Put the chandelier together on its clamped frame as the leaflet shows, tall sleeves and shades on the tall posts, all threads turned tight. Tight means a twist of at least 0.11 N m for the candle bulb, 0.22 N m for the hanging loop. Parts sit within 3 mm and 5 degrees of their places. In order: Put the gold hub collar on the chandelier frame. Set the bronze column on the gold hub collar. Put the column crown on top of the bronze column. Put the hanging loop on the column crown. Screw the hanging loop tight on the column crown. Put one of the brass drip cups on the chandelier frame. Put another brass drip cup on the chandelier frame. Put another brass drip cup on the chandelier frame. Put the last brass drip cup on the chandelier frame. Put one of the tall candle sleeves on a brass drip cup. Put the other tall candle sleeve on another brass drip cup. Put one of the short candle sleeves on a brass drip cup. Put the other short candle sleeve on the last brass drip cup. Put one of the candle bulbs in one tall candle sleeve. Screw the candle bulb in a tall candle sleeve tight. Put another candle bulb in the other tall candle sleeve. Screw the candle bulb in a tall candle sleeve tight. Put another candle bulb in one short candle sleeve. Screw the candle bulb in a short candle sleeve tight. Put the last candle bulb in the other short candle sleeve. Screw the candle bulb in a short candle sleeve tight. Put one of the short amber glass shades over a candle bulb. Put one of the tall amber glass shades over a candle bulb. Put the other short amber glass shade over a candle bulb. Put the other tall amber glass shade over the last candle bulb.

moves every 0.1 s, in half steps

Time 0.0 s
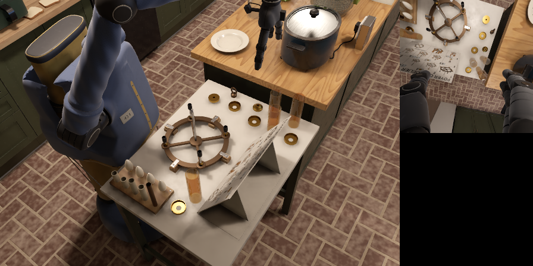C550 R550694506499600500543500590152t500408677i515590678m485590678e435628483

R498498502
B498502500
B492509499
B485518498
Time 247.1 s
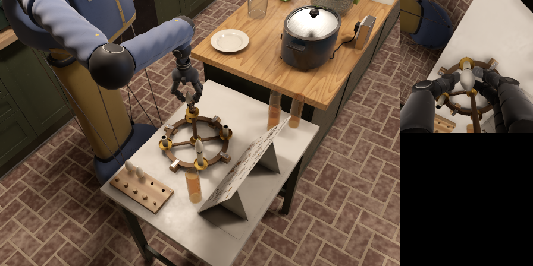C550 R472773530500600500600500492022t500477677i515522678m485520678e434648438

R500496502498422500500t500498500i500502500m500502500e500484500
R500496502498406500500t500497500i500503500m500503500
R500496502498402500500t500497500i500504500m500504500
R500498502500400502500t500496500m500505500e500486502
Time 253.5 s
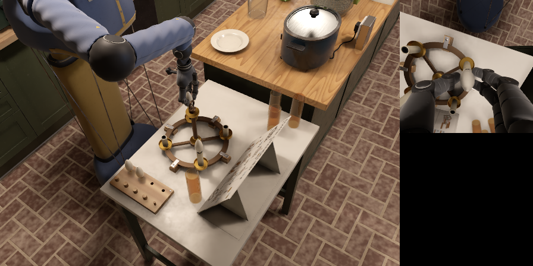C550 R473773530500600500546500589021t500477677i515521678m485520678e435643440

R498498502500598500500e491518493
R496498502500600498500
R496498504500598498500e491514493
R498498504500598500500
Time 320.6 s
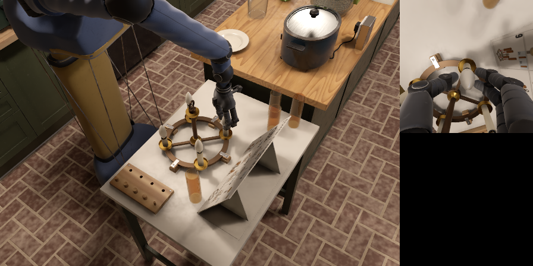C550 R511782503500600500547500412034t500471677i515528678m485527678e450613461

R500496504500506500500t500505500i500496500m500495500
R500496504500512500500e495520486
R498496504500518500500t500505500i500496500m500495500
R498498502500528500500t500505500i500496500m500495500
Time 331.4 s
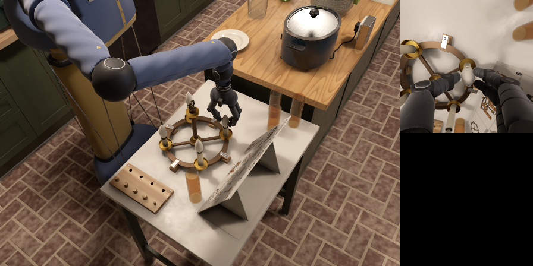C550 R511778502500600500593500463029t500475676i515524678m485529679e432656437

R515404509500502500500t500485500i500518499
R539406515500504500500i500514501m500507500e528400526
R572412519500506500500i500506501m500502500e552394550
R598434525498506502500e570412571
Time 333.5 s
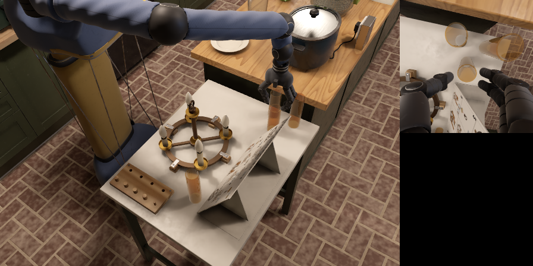C550 R565770515500600500588500453055t500460676i515538678m485538678e469644479

R498518502500502500500
R498540502502502500500
R498554502
R500550502e511536513
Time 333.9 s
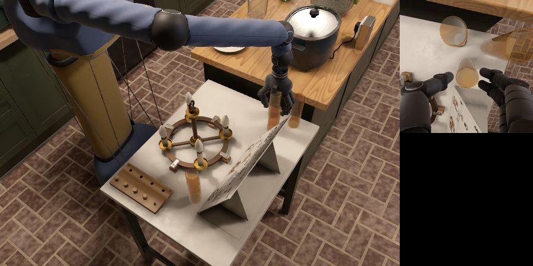C550 R565777514500600501588501452055t500460676i515538678m485538678e470650480

R500534504
R498518502
hold
hold
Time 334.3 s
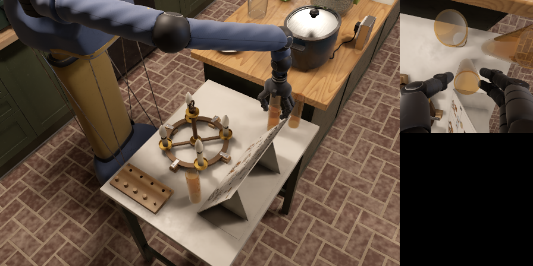C550 R565783514500600501588501452055t500460676i515538678m485538678e470653481

hold
hold
R498498504t500504500i500496500m500495500
R498498504i500495500
Rt500504500i500495500m500494500
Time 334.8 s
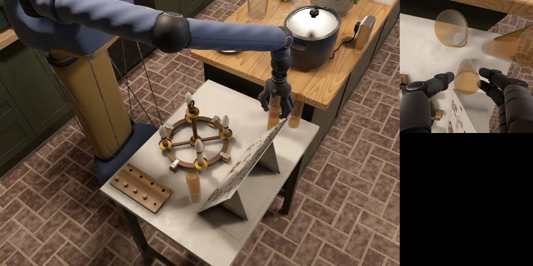C550 R565783515500600501588500452049t500463676i515535678m485535678e470653480

Rt500504500i500495500m500494500
Rt500504500i500495500m500499500
Rt500499500i500499500
Rt500503499i500498499m500496499
Rt500508498i500495498m500492498
Rt500512497i500492498m500490497
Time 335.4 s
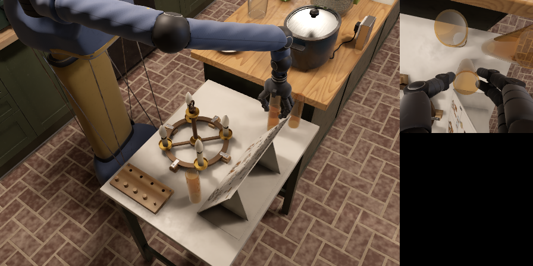C550 R565783514500600501588500452044t500465676i515531678m485532678e470653480

Rm500491498
R498492502m500491498
R498474502
R496452502500498500500
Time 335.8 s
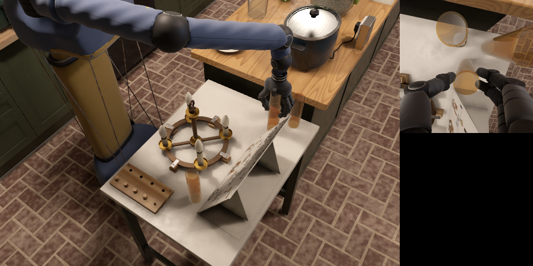C550 R565780514500600501588500452043t500466676i515531678m485531678e470652480

R482430499500488500500
R462414497498476500500e480436471
R441404488498466500500e464418455
R425404488500460502500e454420445
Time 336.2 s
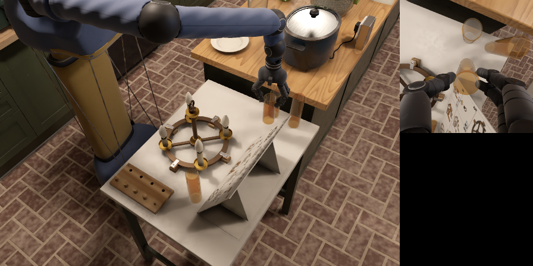C550 R556763512501600500595499469043t500466676i515531678m485531678e464638472

R414406482500456502500e446422442
R413408484500454502500
R408412483500452502500
R408416483500452502500
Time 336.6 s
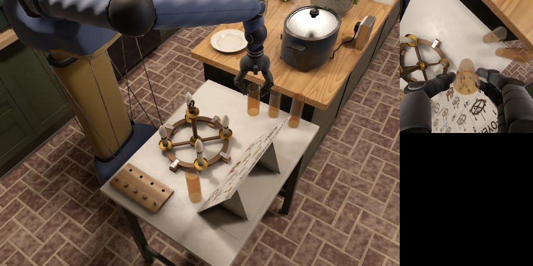C550 R538744508502600500600498502043t500466676i515531678m485531678e450621458

R406418483500452502500e430430453
R405422485500454504500
R409432485500460504500
R419450486500468502500
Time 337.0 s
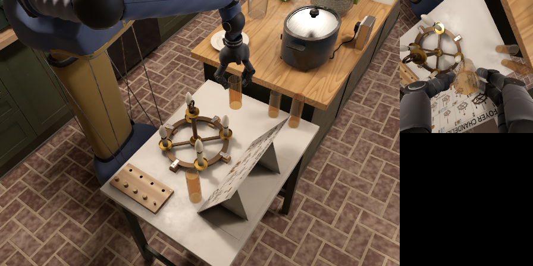C550 R519729505502600500594498533043t500466676i515531678m485531678e434607448

R435476487500474502500
R453504491500482504500
R476528498500490504500e495512490
R492538503
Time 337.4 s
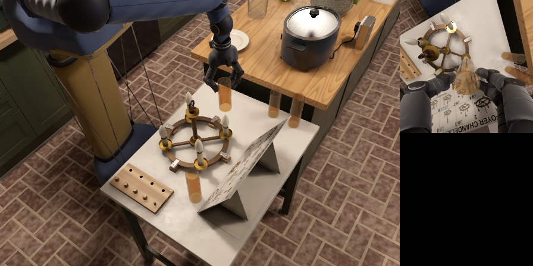C550 R511732503501600501590499543043t500466676i515531678m485531678e428606443

R498528504
R498514502
R496504502
hold
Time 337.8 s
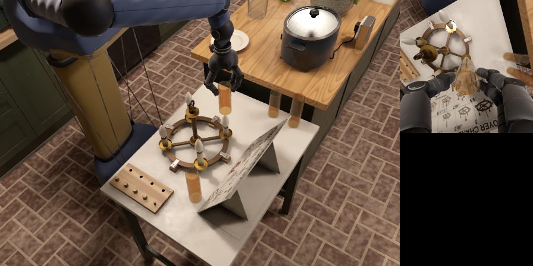C550 R511735503501600501590499543043t500466676i515531678m485531678e429608443

hold
hold
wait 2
R500496504
hold
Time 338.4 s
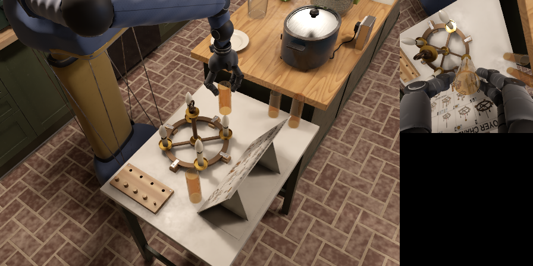C550 R511735503501600501590499543043t500466676i515531678m485531678e429608443

hold
hold
R500518504498500502500
R502544504
R502576504498500502500e529546506
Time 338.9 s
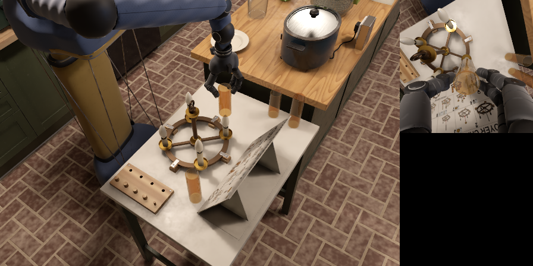C550 R511740503500600500590500543043t500466676i515531678m485531678e431611444

R502592502e528556504
R500594504e526562502
R498586502e520562499
R498568504e516548501
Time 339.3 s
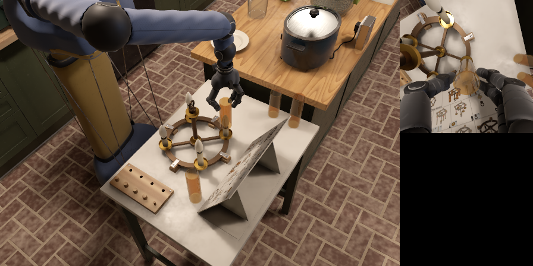C550 R512760503498600500590502543043t500466676i515531678m485531678e437623444

R498552502
R498532502
R498516502
hold
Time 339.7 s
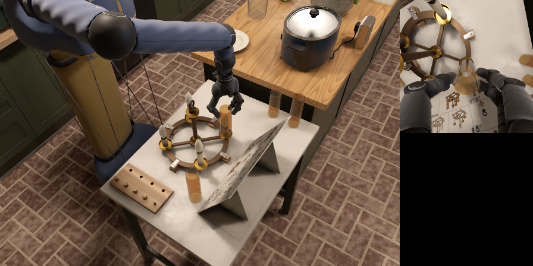C550 R512768503499600500590501543043t500466676i515531678m485531678e438628445

hold
hold
hold
R500498504
R500502502
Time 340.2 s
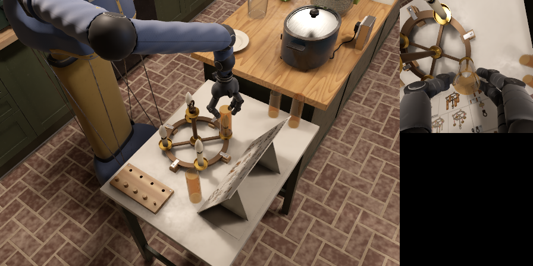C550 R512769503499600500590501543043t500466676i515531678m485531678e438628444

R498506502500500502500
R498508502
R498508504
R498508502
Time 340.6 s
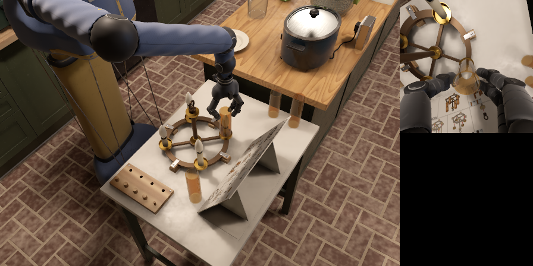C550 R512771503498600500590502543043t500466676i515531678m485531678e439630445

R498508502
R500508502
R500508504
R500508504
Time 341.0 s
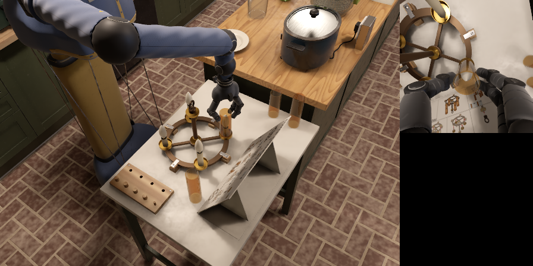C550 R512774503498600500590502543043t500466676i515531678m485531678e439632445

R498506502
hold
R498496502
hold
hold
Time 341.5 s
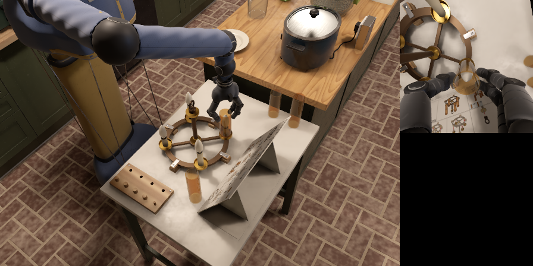C550 R511774503498600500590501543043t500466676i515531678m485531678e439632445

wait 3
Rt500507498i500495499m500494499
Rt500502500i500499500m500499500
Rt500499500i500501500m500501500
Rt500498500i500502500m500502500
Rt500497500i500504500m500503500
Rt500497500i500504500m500504500
Ri500504500m500504500
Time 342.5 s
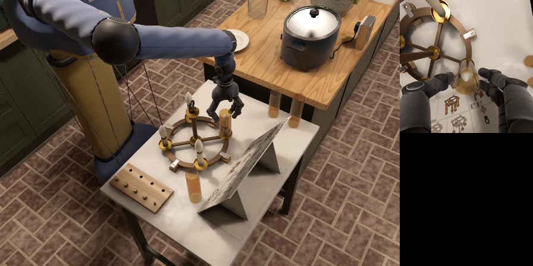C550 R511774503498600500590501543051t500462676i515536678m485536678e439632445

hold
R500492504
R498470504i500501500
R500444504
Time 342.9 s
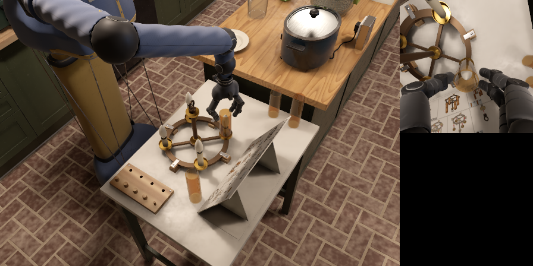C550 R512770503498600500590501543054t500461676i515537678m485538678e439631445

R502420504
R515410507e495448508
R551416514e520452531
R590430525500498500500e548468553
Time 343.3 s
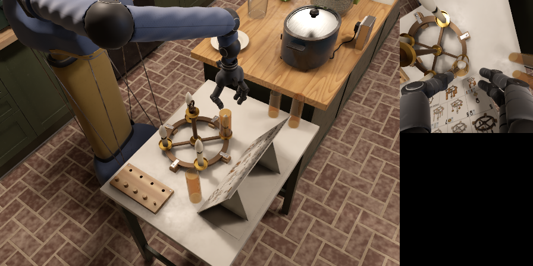C550 R519753504499600500590501543054t500461676i515538678m485538678e438621447

R617454531e567486569
R627472533e578498582
R629484532
R629490532
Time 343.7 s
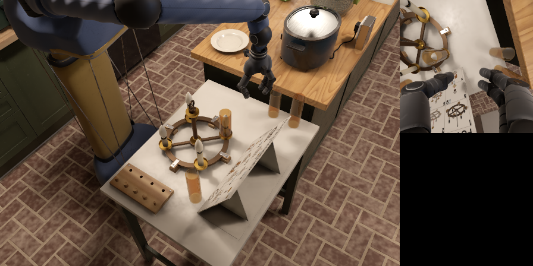C550 R546748511498600501590502544054t500461676i515538678m485538678e454619463

R627498533498498496500
R627506533e578536608
R625514533e577544619
R621518531e574556627
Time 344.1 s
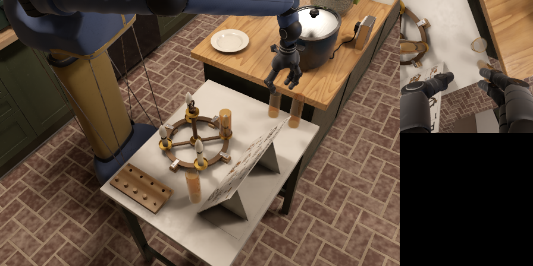C550 R572750517498600501590501544054t500461676i515538678m485538678e470625486

R610526528498498496500e568564631
R592532523
R561538515
R533540510
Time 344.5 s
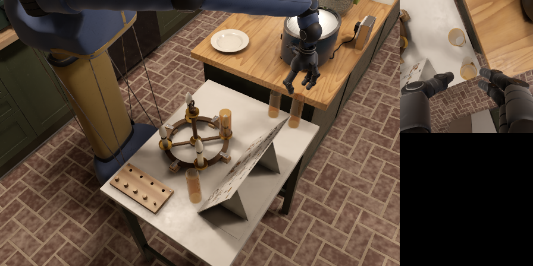C550 R589758521499600500589501545054t500461676i515538678m485538678e482638511

R512530501
R500518500
R496506498
R496502502500500498500
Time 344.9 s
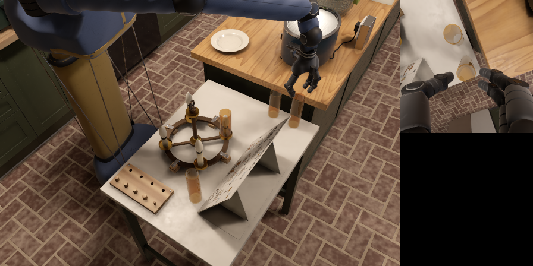C550 R590761521499600500589501545054t500461676i515538678m485538678e483642513

hold
hold
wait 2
R494498500
hold
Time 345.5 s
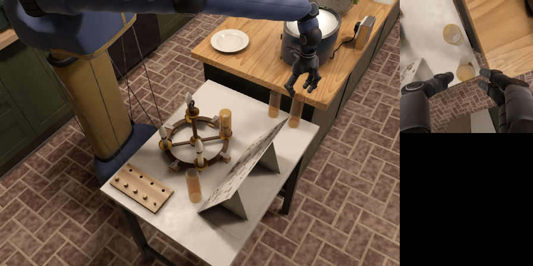C550 R590762521500600500589500545054t500461676i515538678m485538678e483642512

hold
R496498502
hold
hold
R496510500
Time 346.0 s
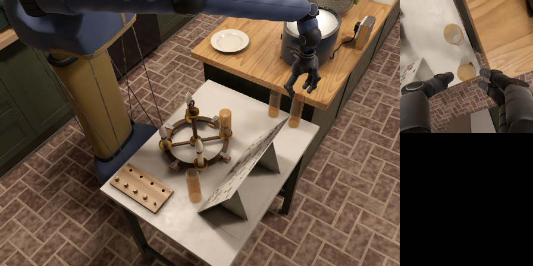C550 R590762521500600500589500545054t500461676i515538678m485538678e483642512

R496530500
R496548500502502502500
R496552502
R498540502
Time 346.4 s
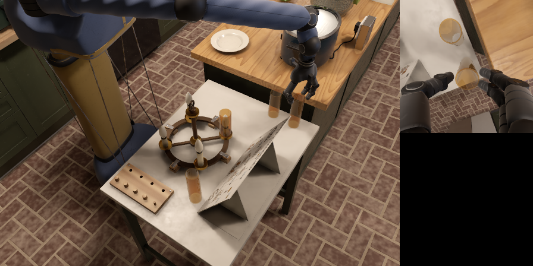C550 R590772520499600501590500545054t500461676i515538678m485538678e484649514

R496524502
R496510500
hold
hold
Ri500499500m500499500
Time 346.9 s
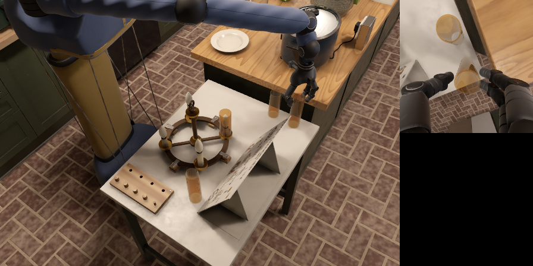C550 R590774520499600501590500545054t500461676i515538678m485538678e484652515

Rt500505500i500495500m500495500
hold
Rt500505500i500495500m500494500
Rt500504500i500495500m500494500
Rt500501500i500499500m500499500
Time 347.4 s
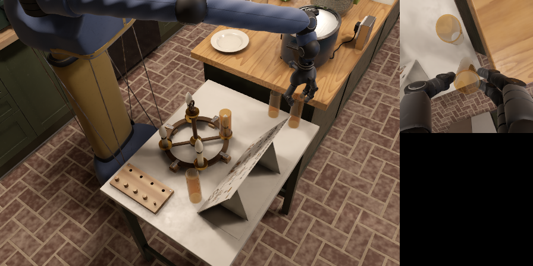C550 R590774520499600501590500545043t500466677i515532678m485532678e484652515

Rt500505499i500497499m500497499
Rt500509498i500494499m500494498
Rt500511497i500493498m500492497
Ri500493498m500492498
R496494502t500511497i500491498m500491498
R496480502
R496458502
R482436495500498500500
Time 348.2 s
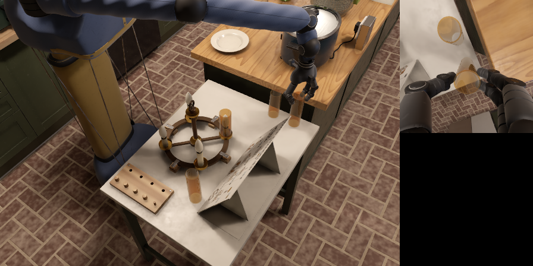C550 R590771520499600501590500545043t500467676i515532678m485532678e484650514

R459418483500494500500e477424436
R433414469500492500500
R413418462500492500500
R401426463500492502500
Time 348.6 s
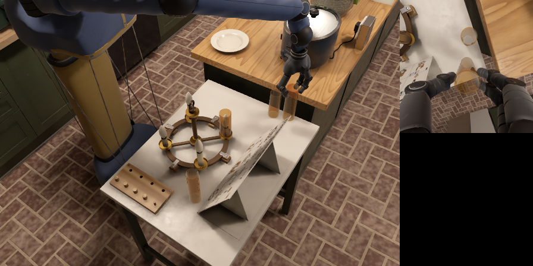C550 R578754515501600500587500549043t500467676i515532678m485532678e475631493

R393430466502490502500
R390432474502488502500e431434407
R386434480500488502500e428432417
R383436489500488504500e428442425
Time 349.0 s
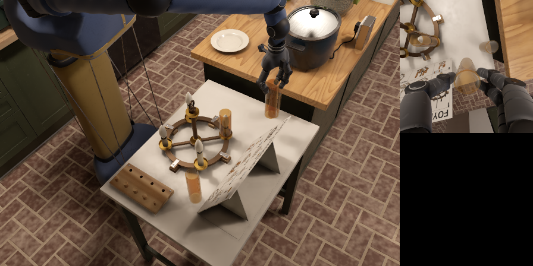C550 R556740509501600500583499556043t500467676i515532678m485532678e458615471

R381438493502488504500e427452429
R380442499502488504500e425454435
R380442507500488504500e425456441
R381444515500490504500e428460449
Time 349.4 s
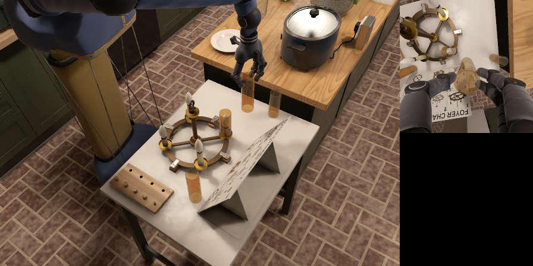C550 R534730507501600500579499562043t500467676i515532678m485532678e441603456

R379446521500490504500e428460455
R380448527500488504500e431466459
R380448535502488504500e435468465
R381454543502488504500e440470470
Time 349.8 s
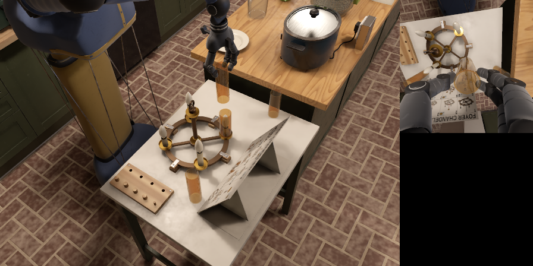C550 R506718512501600500573499569043t500467676i515532678m485532678e426595447

R383458549500490504500e448472478
R388464557500490502500e457476485
R394470560500490504500e467480490
R408482559500492504500e482486495
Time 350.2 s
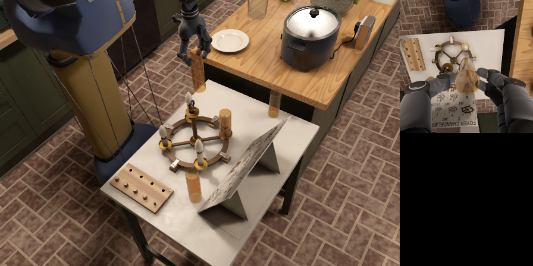C550 R483710523501600500567499574043t500467676i515532678m485532678e416588444

R430500551500494504500e498498498
R457520537e510512497
R481538519e516524495
R496538506
